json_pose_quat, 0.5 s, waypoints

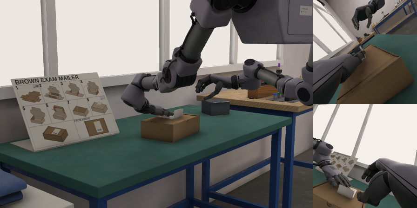R 585 -176 978, 36 63 -69, 70 31 64, 35, tips 15 22 124, 23 72 125, 5 72 125, -13 72 122, -33 72 109. L 628 27 841, 12 -28 -95, -36 88 -30, 26, tips 55 -104 74, 30 -142 99, 5 -147 108, -20 -143 100, -44 -122 86. Base. Camera -786 963 1221, 83 -54 -16, -55 -84 0
{"right": {"position": [0.585, -0.176, 0.978], "rotation": [0.008, 0.436, 0.810, 0.392], "gripper": 0.035, "thumb": [0.015, 0.022, 0.124], "index": [0.023, 0.072, 0.125], "middle": [0.005, 0.072, 0.125], "ring": [-0.013, 0.072, 0.122], "little": [-0.033, 0.072, 0.109]}, "left": {"position": [0.628, 0.027, 0.841], "rotation": [0.033, -0.189, 0.970, -0.149], "gripper": 0.026, "thumb": [0.055, -0.104, 0.074], "index": [0.030, -0.142, 0.099], "middle": [0.005, -0.147, 0.108], "ring": [-0.020, -0.143, 0.100], "little": [-0.044, -0.122, 0.086]}, "base": [0.000, 0.000, 0.000]}

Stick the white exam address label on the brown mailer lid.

{"right": {"ring": [-0.013, 0.073, 0.122], "little": [-0.033, 0.073, 0.109]}, "left": {"position": [0.612, 0.021, 0.834], "rotation": [0.022, -0.140, 0.979, -0.144], "index": [0.030, -0.144, 0.097], "middle": [0.005, -0.146, 0.109], "ring": [-0.020, -0.144, 0.098]}}
